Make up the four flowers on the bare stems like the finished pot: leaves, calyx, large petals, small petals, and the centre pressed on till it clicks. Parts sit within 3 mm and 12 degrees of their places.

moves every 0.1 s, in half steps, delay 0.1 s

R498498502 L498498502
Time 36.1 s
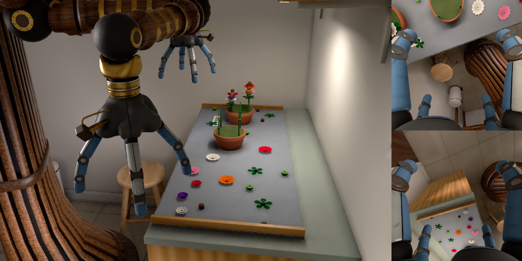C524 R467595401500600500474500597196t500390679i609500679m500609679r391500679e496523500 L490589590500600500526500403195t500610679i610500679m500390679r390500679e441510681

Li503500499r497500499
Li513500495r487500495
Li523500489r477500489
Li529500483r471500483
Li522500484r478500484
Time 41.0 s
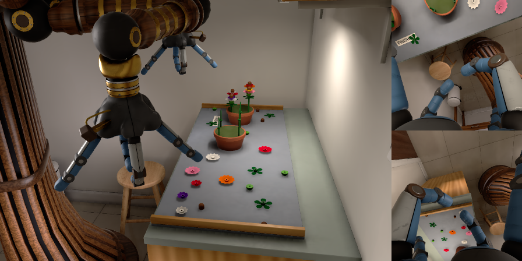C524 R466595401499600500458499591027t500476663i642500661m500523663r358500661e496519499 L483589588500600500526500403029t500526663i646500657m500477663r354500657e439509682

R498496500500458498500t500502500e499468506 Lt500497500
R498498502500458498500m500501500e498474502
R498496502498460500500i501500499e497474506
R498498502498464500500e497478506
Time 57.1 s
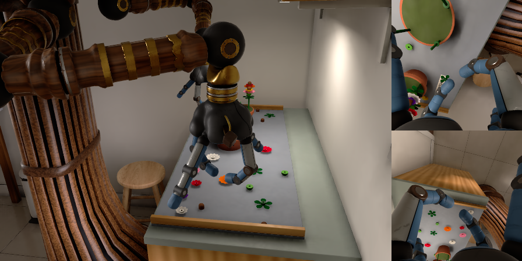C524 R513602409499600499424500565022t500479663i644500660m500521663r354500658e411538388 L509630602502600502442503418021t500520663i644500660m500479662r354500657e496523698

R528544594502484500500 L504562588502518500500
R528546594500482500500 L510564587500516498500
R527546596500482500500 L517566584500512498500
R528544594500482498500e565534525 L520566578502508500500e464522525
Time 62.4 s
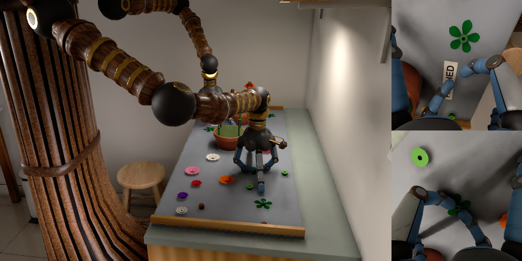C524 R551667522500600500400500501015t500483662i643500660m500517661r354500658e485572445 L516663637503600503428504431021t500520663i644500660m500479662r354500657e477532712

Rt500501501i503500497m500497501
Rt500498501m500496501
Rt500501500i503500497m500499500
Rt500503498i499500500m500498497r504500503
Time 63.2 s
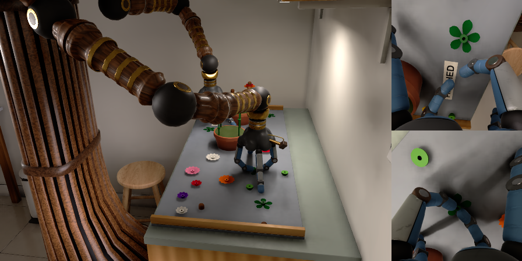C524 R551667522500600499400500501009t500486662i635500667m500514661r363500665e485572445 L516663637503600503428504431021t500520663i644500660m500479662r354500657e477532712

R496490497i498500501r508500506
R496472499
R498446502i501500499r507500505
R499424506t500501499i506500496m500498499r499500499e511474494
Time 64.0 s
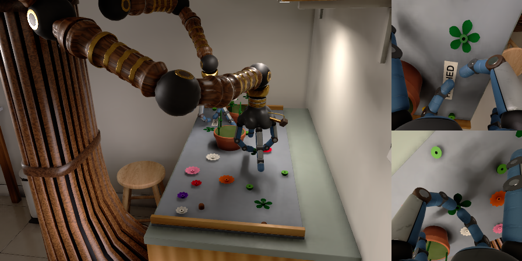C524 R551643527500600499400500502009t500486662i631500670m500515662r367500668e490560444 L516662637503600503428504431021t500520663i644500660m500479662r354500657e477532712

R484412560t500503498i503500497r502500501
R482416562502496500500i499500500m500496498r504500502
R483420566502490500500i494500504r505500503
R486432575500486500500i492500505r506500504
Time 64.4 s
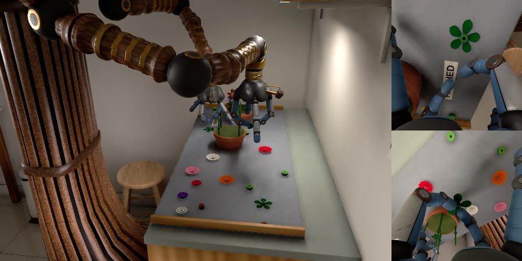C524 R548624541500600500400500500008t500487662i634500667m500515662r371500670e497551452 L516663637503600503428504431021t500520663i644500660m500479662r354500657e477532712

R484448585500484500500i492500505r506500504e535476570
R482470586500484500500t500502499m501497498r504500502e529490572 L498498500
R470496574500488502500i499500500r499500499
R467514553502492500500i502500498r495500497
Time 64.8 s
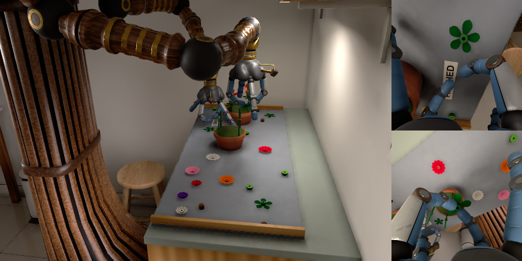C524 R545615558500600499401500490008t500487662i626500672m500514662r376500674e502548463 L516663637503600503428504431021t500520663i644500660m500479662r354500657e477532712

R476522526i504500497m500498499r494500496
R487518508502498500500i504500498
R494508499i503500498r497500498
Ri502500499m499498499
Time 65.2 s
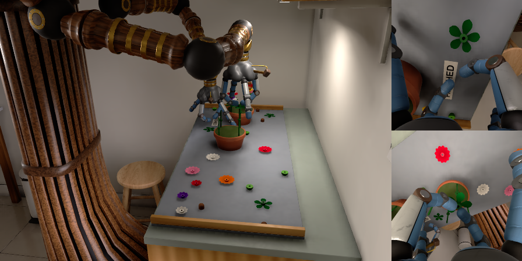C524 R541618566500600500401500486007t500487662i629500670m500514662r371500670e504550468 L516662637503600503428504431021t500520663i644500660m500479662r354500657e477532712

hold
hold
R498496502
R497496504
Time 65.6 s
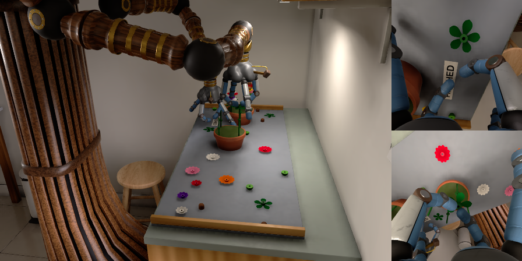C524 R541619566500600500401500485007t500487662i631500669m500514662r369500669e504550468 L516662637503600503428504431021t500520663i644500660m500479662r354500657e477532712

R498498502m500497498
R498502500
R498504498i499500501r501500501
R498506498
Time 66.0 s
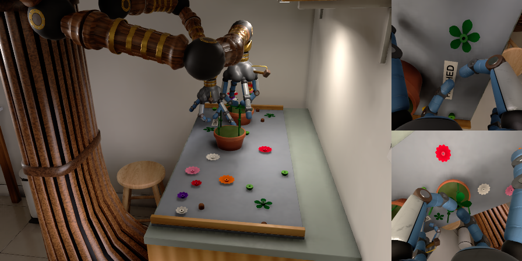C524 R541619567500600500401500486007t500487662i631500669m500514662r369500669e504550469 L516662637503600503428504431021t500520663i644500660m500479662r354500657e477532712

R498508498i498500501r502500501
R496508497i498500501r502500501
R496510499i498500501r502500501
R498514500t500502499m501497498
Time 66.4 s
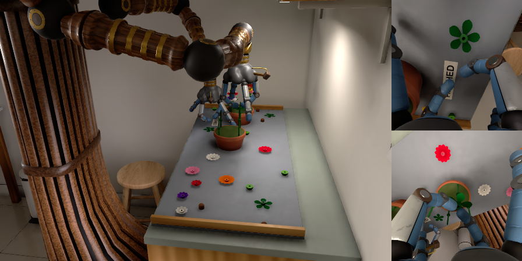C524 R541621567500600500401500485007t500487662i629500670m500514662r371500670e504551469 L516662637503600503428504431021t500520663i644500660m500479662r354500657e477532712

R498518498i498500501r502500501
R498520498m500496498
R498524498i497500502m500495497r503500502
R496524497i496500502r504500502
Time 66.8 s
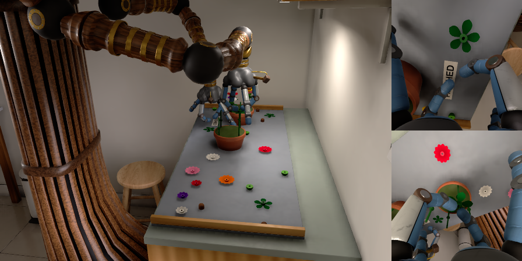C524 R541625567499600500401500485007t500488662i627500671m500514662r373500671e503553469 L516662637503600503428504431021t500520663i644500660m500479662r354500657e477532712

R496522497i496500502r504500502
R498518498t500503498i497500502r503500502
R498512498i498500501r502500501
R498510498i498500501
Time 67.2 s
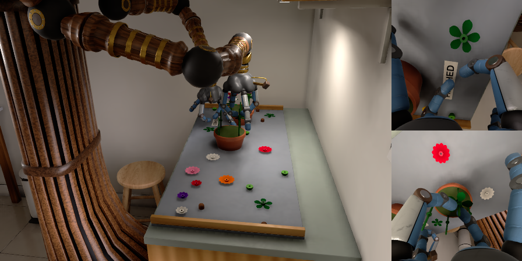C524 R541630567499600500401500485007t500488662i623500673m500514662r377500674e502556469 L516662637503600503428504431021t500520663i644500660m500479662r354500657e477532712

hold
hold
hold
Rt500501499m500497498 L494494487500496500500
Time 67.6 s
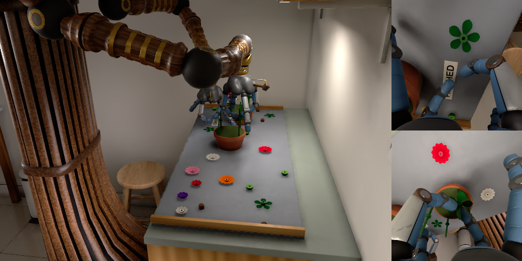C524 R541631567500600500401500485007t500488662i621500674m500514662r379500674e502556469 L516662637503600503428504431021t500520663i644500660m500479662r354500657e477532712

Rt500500501m500499500 L492488474500492502500
Rt500499500m500501500 L491482458498486502500
R496498497t500498500m500502500 L492480446496482501500
R496488499t500497500m500503500 L491490440497484504500
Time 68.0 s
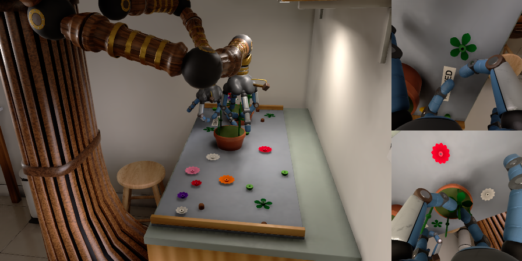C524 R541631567500600500401500486007t500487662i621500674m500514662r379500674e502556469 L514660631502600501434502425021t500520663i644500660m500479662r354500657e479533711

R496478497t500495500i505500498m500505500r496500498 L491500440497490504500
R499474482500496500500t500494500i513500492m500505500r486500492 L493506456498494500500
R500474462500490500500i518500489r484500490 L494510477500498500500
R500478435500484500500i516500489m500502501r485500489 L494506489500500500500
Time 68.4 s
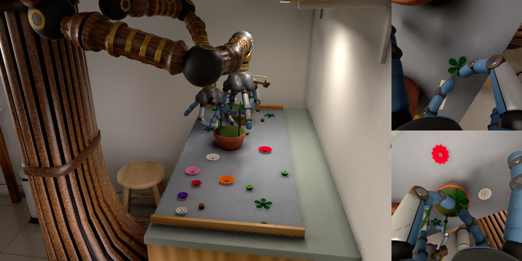C524 R541626563500600500402500482020t500480662i634500667m500520662r367500668e502553465 L513661620500600500439500421021t500520663i644500660m500479662r354500657e485539706

R498484413500478500500i511500492r489500491e477496431 L497500495
R498498400500472500500i505500495r492500494
R498512398500468500500r495500496 L498498498
R500526401500468500500i503500497
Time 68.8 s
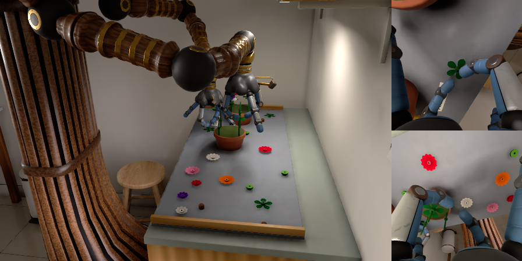C524 R541625545500600500406500465021t500480662i643500660m500520663r355500658e497552452 L513661619500600500439500421021t500520663i644500660m500479662r354500657e485540706

R501534405500468502500
R503540405500468502500r496500496
R507540406500470500500r495500496
R511538407500472498500
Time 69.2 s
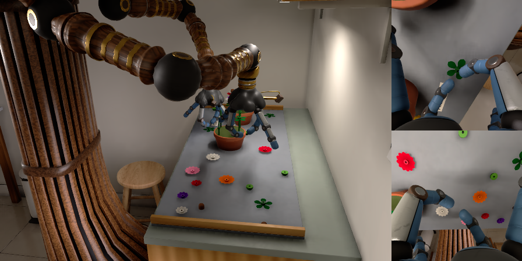C524 R542635521500600500420500440021t500480662i646500657m500520663r357500660e486553434 L513661619500600500439500421021t500520663i644500660m500479662r354500657e485540706

R512534403498474500500r497500497e461508455
R514532401498478500500
R517532406500480500500
R517532406500480500500
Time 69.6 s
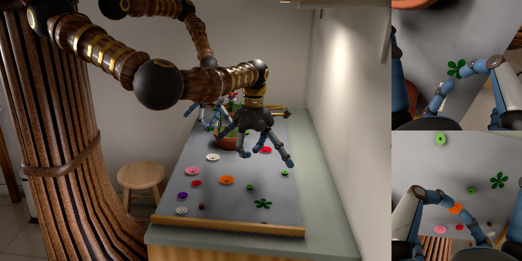C524 R545641502500600500431500428021t500480662i646500657m500520663r354500657e478554426 L513661619500600500439500421021t500520663i644500660m500479662r354500657e485540706

R517534406500482500500
R515540409500486498500
R511548417500490498500
R507550430498492498500
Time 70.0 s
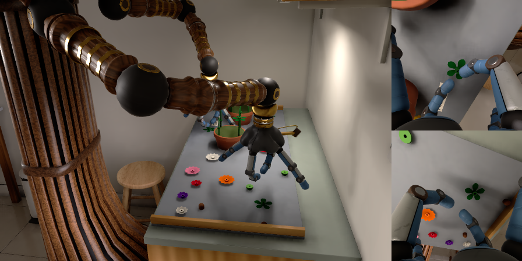C524 R549650482500600500441500419021t500480662i646500657m500520663r354500657e471554418 L513661619500600500439500421021t500520663i644500660m500479662r354500657e485540706

R503548446
R501536470500498500500
R500522486
R499510496
